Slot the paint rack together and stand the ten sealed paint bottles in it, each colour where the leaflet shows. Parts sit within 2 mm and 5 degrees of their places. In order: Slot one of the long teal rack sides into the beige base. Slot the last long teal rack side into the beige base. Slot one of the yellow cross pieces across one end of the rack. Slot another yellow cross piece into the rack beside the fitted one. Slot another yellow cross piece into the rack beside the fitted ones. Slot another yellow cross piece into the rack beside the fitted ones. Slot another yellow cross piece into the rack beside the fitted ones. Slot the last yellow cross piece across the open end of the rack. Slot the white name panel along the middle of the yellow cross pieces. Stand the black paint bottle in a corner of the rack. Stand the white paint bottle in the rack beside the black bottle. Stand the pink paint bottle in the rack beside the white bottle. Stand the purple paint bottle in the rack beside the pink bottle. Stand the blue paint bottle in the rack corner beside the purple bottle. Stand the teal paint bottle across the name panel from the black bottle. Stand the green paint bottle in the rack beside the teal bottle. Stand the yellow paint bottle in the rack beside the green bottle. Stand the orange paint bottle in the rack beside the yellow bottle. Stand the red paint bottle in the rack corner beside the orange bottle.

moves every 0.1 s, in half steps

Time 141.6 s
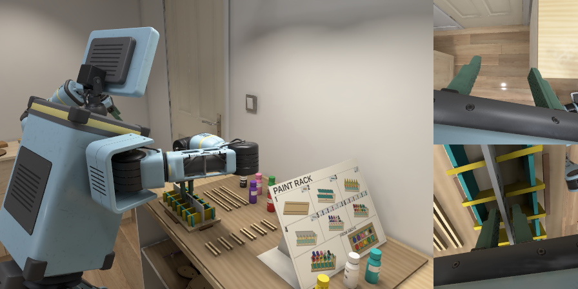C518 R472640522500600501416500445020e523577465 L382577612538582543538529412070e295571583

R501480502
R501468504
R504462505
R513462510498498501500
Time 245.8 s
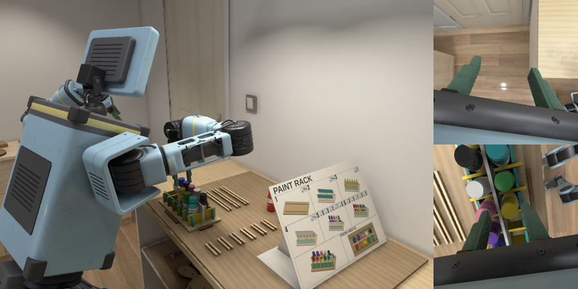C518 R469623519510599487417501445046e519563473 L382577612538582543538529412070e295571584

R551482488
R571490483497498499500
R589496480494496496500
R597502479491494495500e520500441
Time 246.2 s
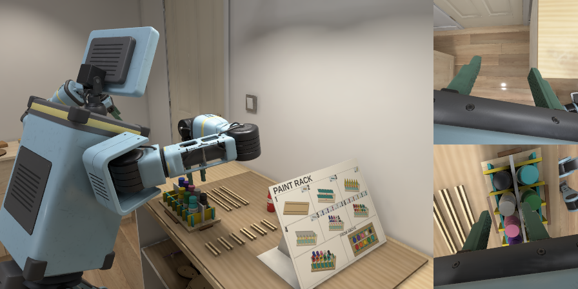C518 R486621515511598484418500443046e523563462 L382577612538582543538529412070e295571584

R601504478491494495500e515500445
R602504480493494494500e513502445
R603504477493494494500e510502449
R603506477493494494500
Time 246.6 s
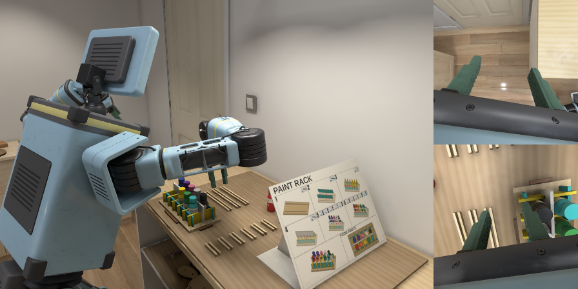C518 R508622510516597480420500440046e526564450 L382577612538582543538529412070e295571584

R603506479493494494500
R603506479493494494490
R603506479493494494500
R601506478493494494500
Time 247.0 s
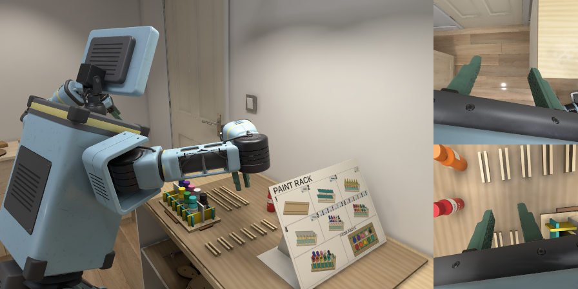C518 R530623505520595476423500436036e527565442 L382577612538582543538529412070e295571584

R603504477493494494500
R602504480493494494510
R600506480495494493500e500496496
R596506482495494493500
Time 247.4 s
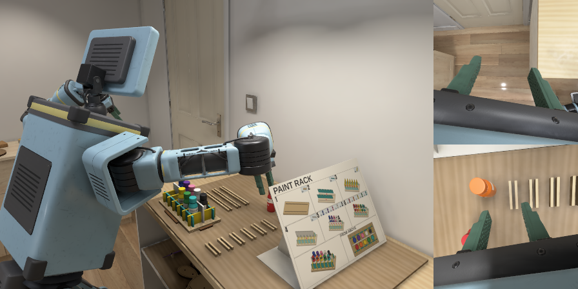C518 R550624501524593473426500433046e527566439 L382577612538582543538529412070e295571584

R584502484496496495500
R568502488499496496500
R548502492
R530502495
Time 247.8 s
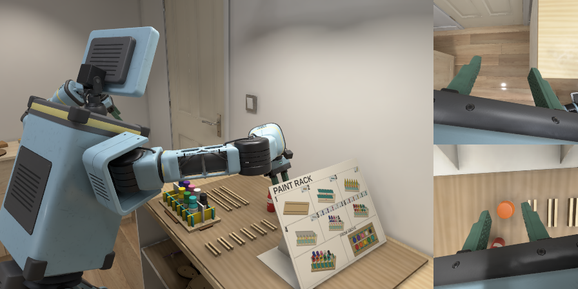C518 R566625498527592472427500431046e528566440 L382576612538582543538529412070e295571584

R512500497499500498500
hold
hold
hold
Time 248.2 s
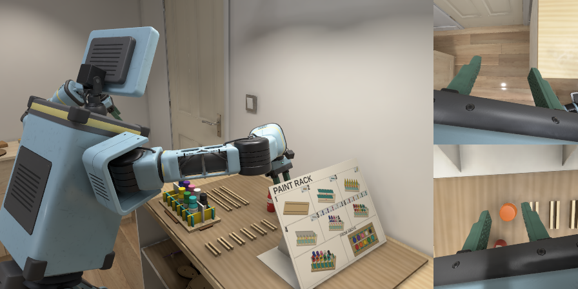C518 R566625497528592471427501431046e528567440 L382577612538582543538529412070e295571584

R501514502
R501530504
R499542503
R498544501
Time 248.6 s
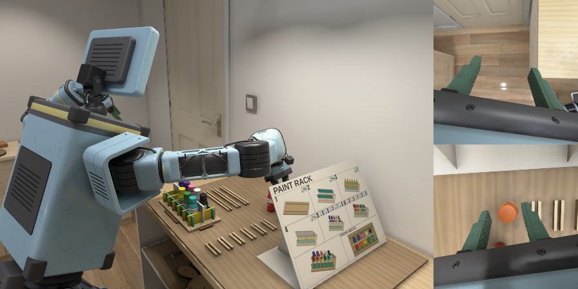C518 R566631498528592471427501431046e528569441 L382577612538582543538529412070e295571584

R500534500
R500524500
R500512500
hold
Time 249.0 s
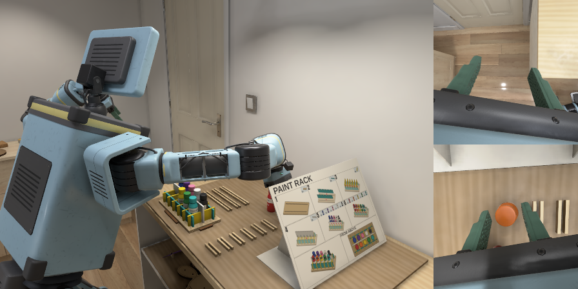C518 R566635498528592471427501431046e528571441 L382577612538582543538529412070e295571584

hold
R500500500500500500460
R500500500500500500460
R500500500500500500464
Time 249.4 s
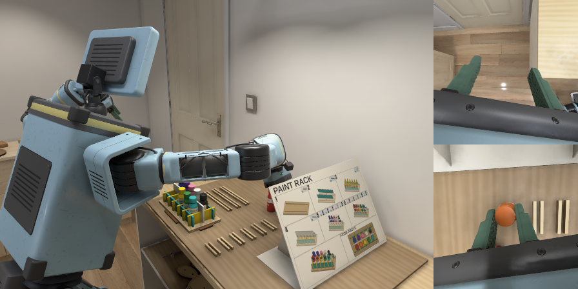C518 R566636498528592471427501431027e528571441 L382577612538582543538529412070e295571584

hold
R501496502
R501484502
R498470501
R492462501
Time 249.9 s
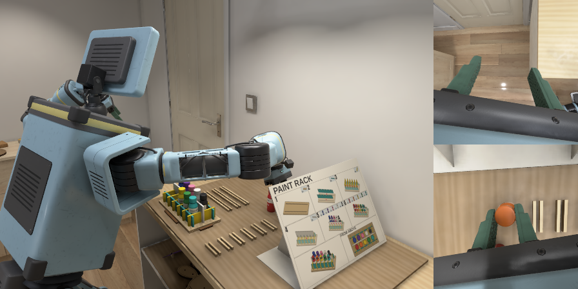C518 R566632498528592471427501431027e528570441 L382577612538582543538529412070e295571584

R484458504
R465458509
R442458516500502500500
R421460522498504501500e497478508
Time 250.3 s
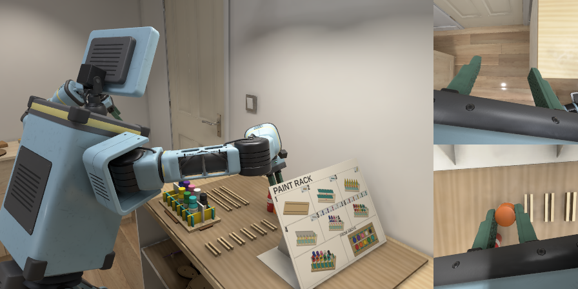C518 R561625499528592471427501431027e527566440 L382577612538582543538529412070e295571584

R405464526498504501500e496474517
R401468528500506500500e495476526
R400470529500506500500e492462529
R398468529501506502500e485444538 Le500500500
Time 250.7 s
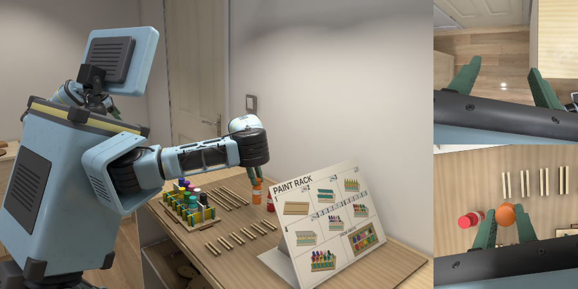C518 R538616506527592470425501434027e526560445 L382576612538582543538529412070e295571584

R395468528499506503500e480440547
R398468529498506501500e476442548
R398468529500506500500e475452551
R395470528501506502500e468448551
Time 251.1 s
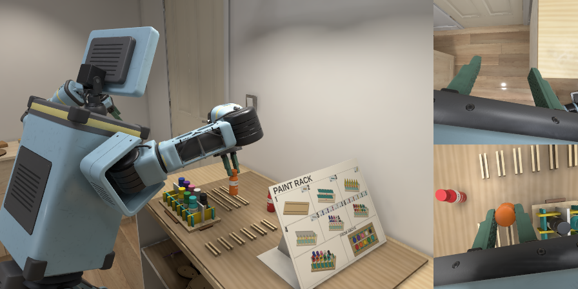C518 R519611511526591469422501437027e522548455 L382577612538582543538529412070e295571584

R398468529501506502500e465452554
R398468529500506500500e466466556
R398468529500506500500e464472557
R398470529500506500500e459472559
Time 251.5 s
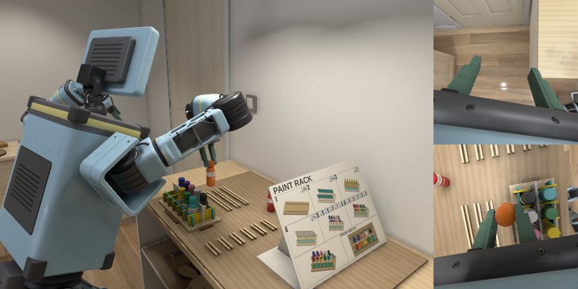C518 R497604517524592468420501440027e514540467 L382577612538582543538529412070e296571584

R398470529500506500500e453472561
R401478528501506502500e454478557
R407484526501504502500
R419492523500504500500
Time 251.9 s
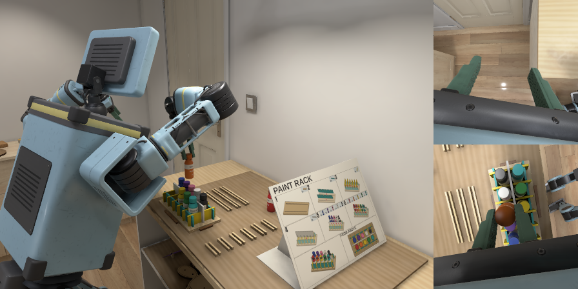C518 R472598524523592467417500444027e504535480 L382577612538582543538529412070e296571584

R434502519
R454516514
R469528508
R484546504
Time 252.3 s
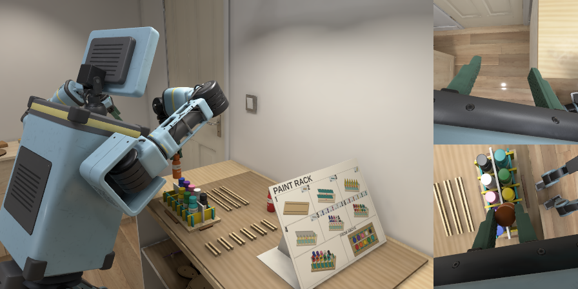C518 R461601527522592467417500445027e498536488 L382577612538582543538529412070e296571584

R494560500
R500570500e504528516
R500572500
R500558500
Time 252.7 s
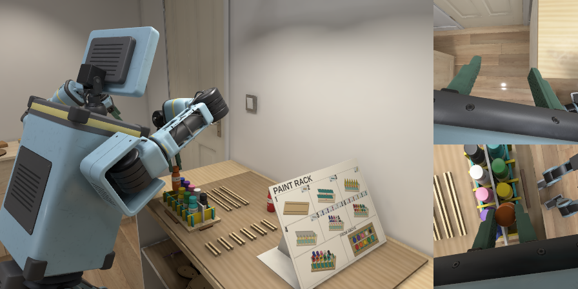C518 R461613527522592467417500445027e498542492 L382576612538582543538529412070e295571584

R500538500
R500518500
hold
hold
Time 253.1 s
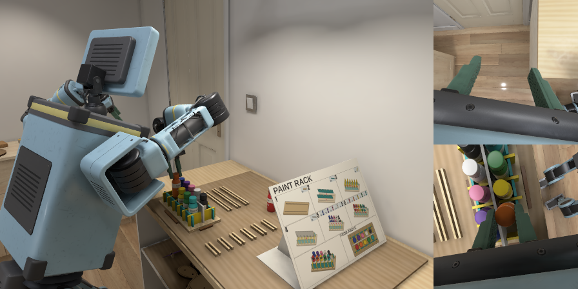C518 R460620527522592467417500445027e499545493 L382577612538582543538529412070e295571584

hold
R503502501
R503506503
R503512501
R500518500
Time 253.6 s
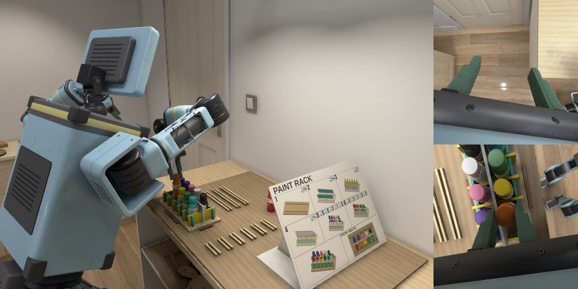C518 R461622528522592467417500445027e499546493 L382577612538582543538529412070e295571584

R500526500
R500530500
R498530501
R498528501
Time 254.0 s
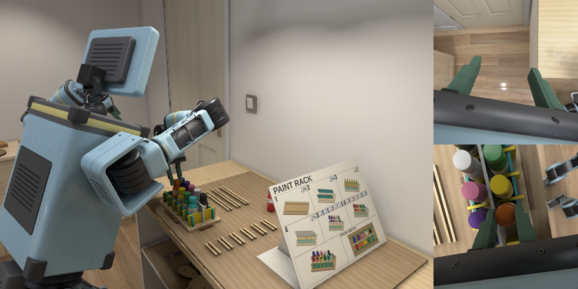C518 R461629528522592467417500445027e499549495 L382577612538582543538529412070e295571584

R500524500
R500520500
R500514500
R500508500
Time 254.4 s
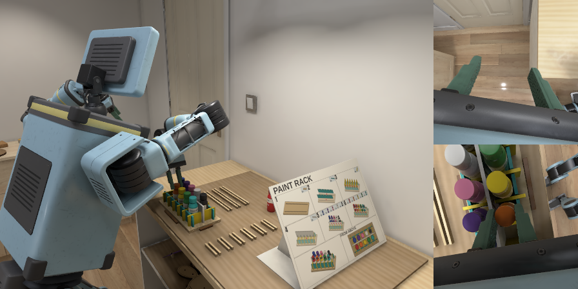C518 R461633528522592467417500445027e499552496 L382577612538582543538529412070e295571584

R500504500
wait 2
R502496499
R504494499
R502498499
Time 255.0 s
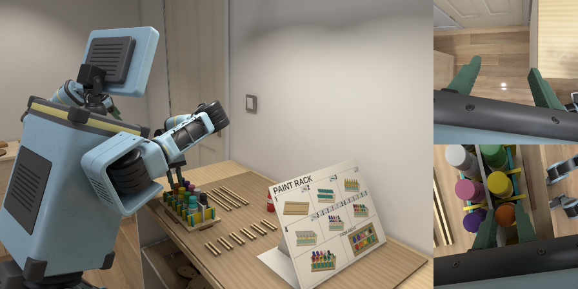C518 R461632528522592467417500445027e499552496 L382577612538582543538529412070e295571584

R500504500
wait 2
R500500500
hold
R500500500500500500510
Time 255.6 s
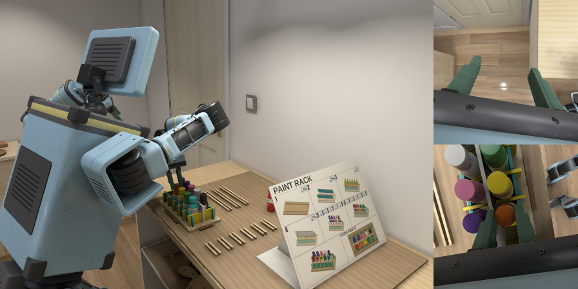C518 R461633528522592467417500445027e499552496 L382577612538582543538529412070e295571584

hold
hold
hold
R500498500
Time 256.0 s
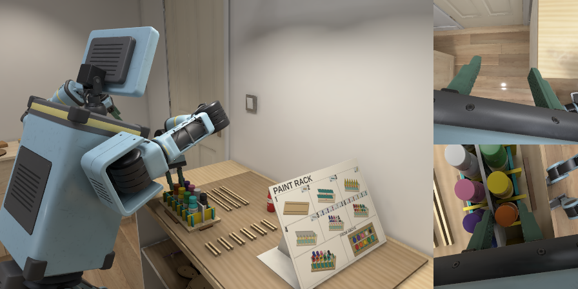C518 R461633528522592467417500445037e499552496 L382577612538582543538529412070e295571584

R500486500
R500470500e497476493
R502456499
R504452500500500500509
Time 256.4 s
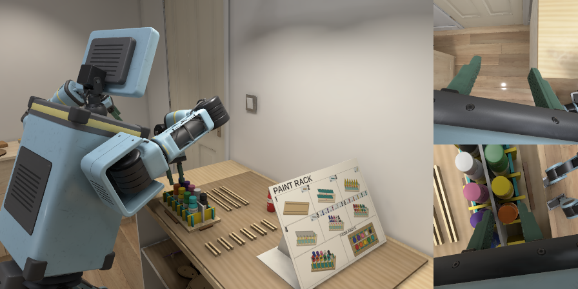C518 R461627528522592467417500445037e499548494 L382577612538582543538529412070e296571584

R521460498
R542472497501500502500
R567482495503500503500
R587492496509500505500
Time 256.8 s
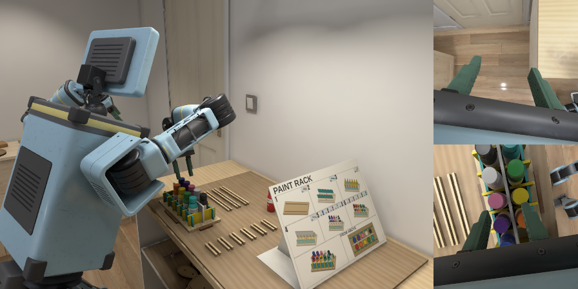C518 R472620527521593469417500445046e504545487 L382577612538582543538529412070e296571584

R599500496511500506500
R605506493512500508500e551506426
R607508494512500508500e546510426
R608506496512500508500
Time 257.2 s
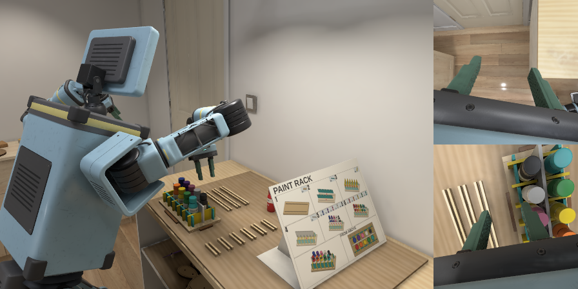C518 R495621526515596477417500445046e515547472 L382577612538582543538529412070e295571584

R607508494512500508500
R606506495514500508490
R606506495514500508500
R606506495514500508500
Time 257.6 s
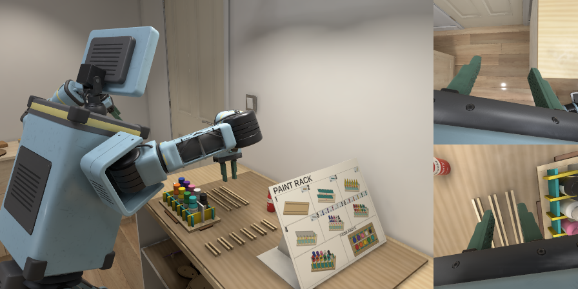C518 R518622525509599487417500445036e522553458 L382577612538582543538529412070e295571584

R606506495512500508500
R608506496512500508510e510516470
R606506497514500508500
R604506496514500508500
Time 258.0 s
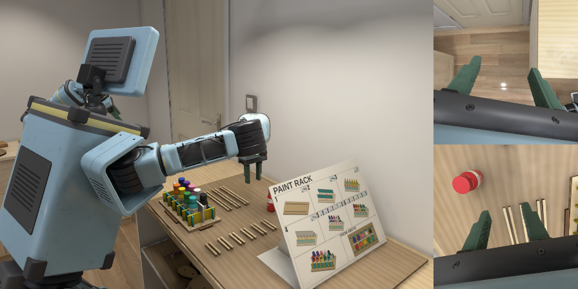C518 R541624524502600496417500445046e525557451 L382577612538582543538529412070e295571584

R590506495509500505500
R578504497506500504500
R555502498
R536502499502500499500
